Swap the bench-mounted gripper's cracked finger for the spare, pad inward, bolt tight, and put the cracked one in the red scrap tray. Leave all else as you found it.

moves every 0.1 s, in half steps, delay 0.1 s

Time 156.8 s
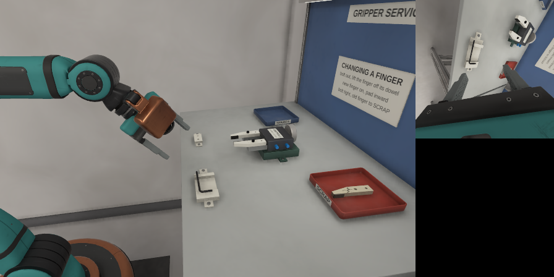C528 R476570377564576509559444559080

hold
hold
hold
hold
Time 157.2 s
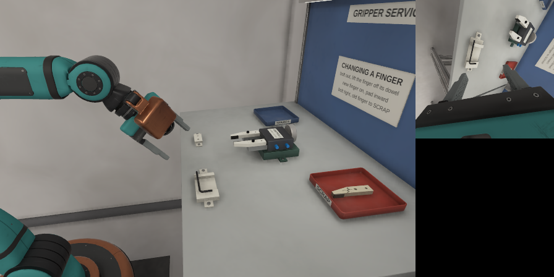C528 R476571377564576509559444559080

hold
hold
hold
hold
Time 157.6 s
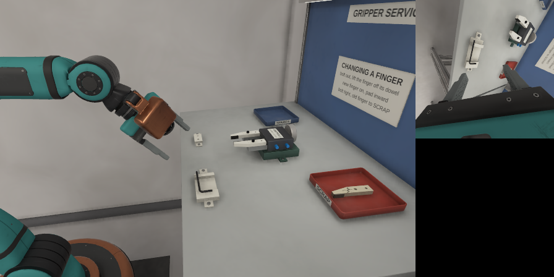C528 R476570377564576509559444559080

done
